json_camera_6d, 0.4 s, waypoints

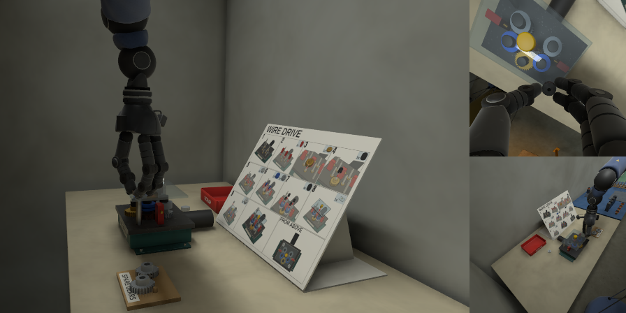R -210 64 842, -3 99 13, 82 10 -57, 20, tips 0 -22 177, 15 21 178, -15 20 178. Camera 323, 3 -99 -14
{"arm": {"position": [-0.210, 0.064, 0.842], "rotation": [0.574, -0.090, 0.814, 0.818, 0.101, -0.566], "gripper": 0.020, "thumb": [0.000, -0.022, 0.177], "index": [0.015, 0.021, 0.178], "middle": [-0.015, 0.020, 0.178]}}

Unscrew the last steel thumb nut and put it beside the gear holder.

{"arm": {"position": [-0.208, 0.064, 0.843], "rotation": [0.983, 0.009, 0.183, 0.179, 0.140, -0.974], "gripper": 0.019, "thumb": [0.000, -0.021, 0.176], "index": [0.015, 0.021, 0.178], "middle": [-0.015, 0.020, 0.178]}}
